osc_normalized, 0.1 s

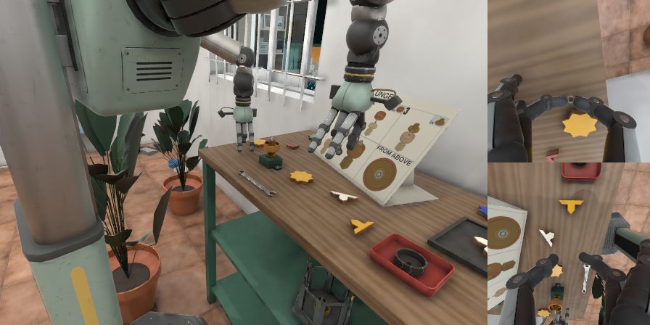R 435 -275 183, 0 0 -100, -100 1 0, 32, tips 0 -25 145, 23 103 129, 0 24 146, -23 100 131. L 539 207 30, 0 0 -100, 49 87 0, 7, tips 0 16 129, 23 -78 144, 0 -9 131, -23 -79 145. Base. Camera -138 -559 401, 61 68 -41, 75 -66 4

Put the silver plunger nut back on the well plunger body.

[0.000, 0.000, 0.000, 0.000, 0.000, 0.000, 0.50, 0.000, 0.000, 0.000, 0.000, 0.000, 0.000, 0.000, 0.000, 0.000, 0.000, 0.000, 0.000, 0.001, -0.001, 0.045, 0.000, 0.000, 0.000, 1.00, 0.000, 0.000, 0.000, 0.000, 0.000, 0.000, 0.000, 0.000, 0.000, 0.000, 0.000, 0.000, 0.000, 0.000, 0.000]
